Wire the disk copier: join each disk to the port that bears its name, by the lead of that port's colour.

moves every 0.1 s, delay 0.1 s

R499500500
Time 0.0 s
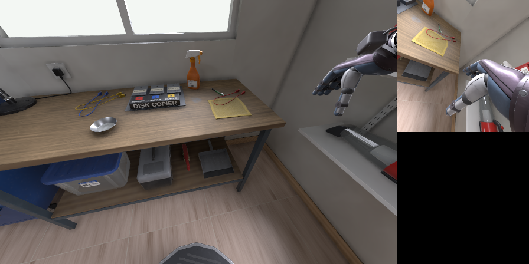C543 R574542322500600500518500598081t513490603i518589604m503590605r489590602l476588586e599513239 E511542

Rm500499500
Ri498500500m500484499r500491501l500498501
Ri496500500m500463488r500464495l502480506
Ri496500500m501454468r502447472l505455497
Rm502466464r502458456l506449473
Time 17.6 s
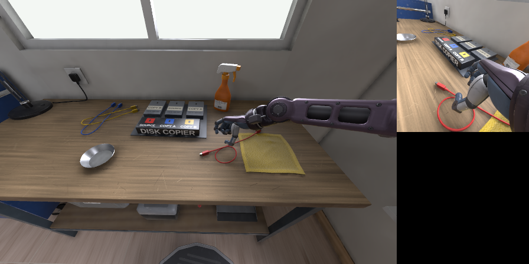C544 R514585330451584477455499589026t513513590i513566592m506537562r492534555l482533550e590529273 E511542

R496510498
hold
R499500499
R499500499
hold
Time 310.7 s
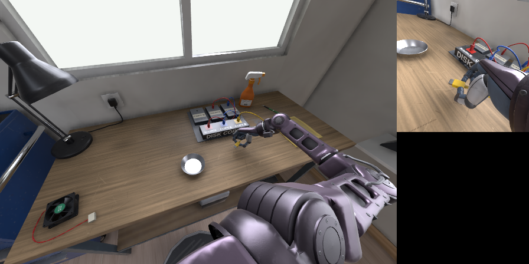C547 R539620347465591478432491573006t515525590i515550592m505538553r492535548l482535543e592584277 E461546

R489479506520504499500r499501499
R489480506520504499500
R489480507521504499500
R489480507521505499500
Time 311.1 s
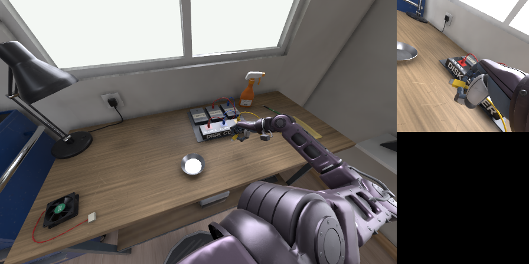C547 R535612351466594506436472572006t515525590i515550592m505538553r491536547l482535543e591588272 E461546

R489480507520504498500
R489482507519504498500
R490485507517504499500
R492489505513503499500
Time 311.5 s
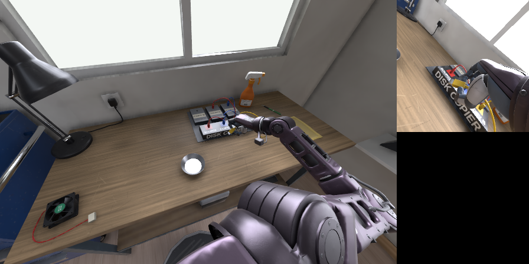C547 R532605355469589533439455565006t515525590i515550592m505538553r491536547l482535543e590592269 E461546

R494491504509502499500
R496495502505501499500
hold
hold
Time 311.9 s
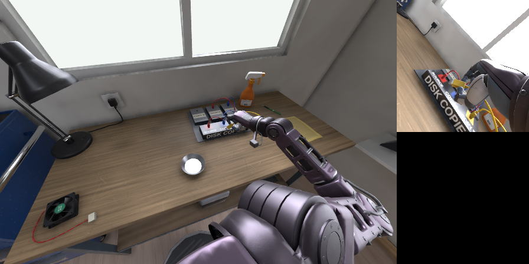C547 R530602356471585544440448561006t515525590i515550592m505538553r491536547l482535543e589594268 E461546

hold
hold
hold
R494495506504502497500
R489489512509503494500
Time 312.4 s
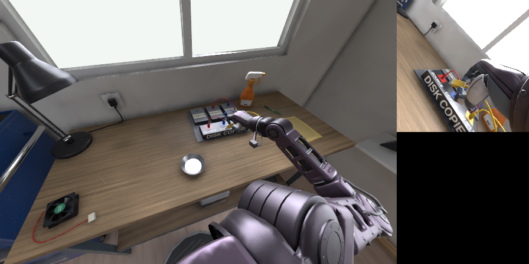C547 R530602357472585544440448561006t515525590i515550592m505538553r491536547l482535543e589594269 E461546

R484484518514505490500
R482481522517506488500
R479481526518508486500
R476483530517509485500
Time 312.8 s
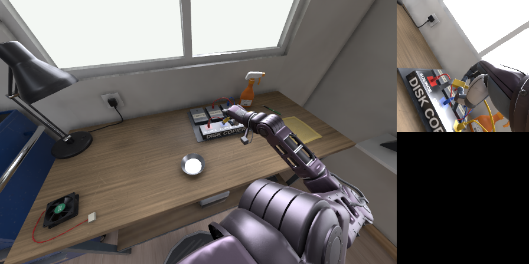C547 R525595365486578561437445555006t515525590i515550592m505538553r491536547l482535543e583598279 E461546

R474487534514511485500t501506498i501493496
R473492537512512485500t501507498i501492496
R472496538509513486500t501508497i502491495
R472500538507514487500t501510496i502490495
